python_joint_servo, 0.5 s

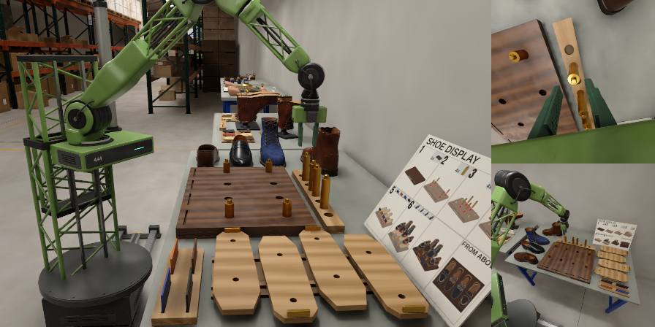R joints -19 44 90 0 47 -108, 887 289 153, -1 0 -100, 80 60 0, 40. Torso joints 595. Base. Camera 1383 -893 467, -51 81 -29, 84 54 1
arm.servo_j([-0.335, 0.768, 1.565, 0.003, 0.813, -1.883])
arm.gripper.move(0.040)
torso.move(0.595)
base.move(0.000, 0.000, 0.000)

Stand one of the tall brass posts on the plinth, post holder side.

arm.servo_j([-0.335, 0.778, 1.572, 0.003, 0.793, -1.884])
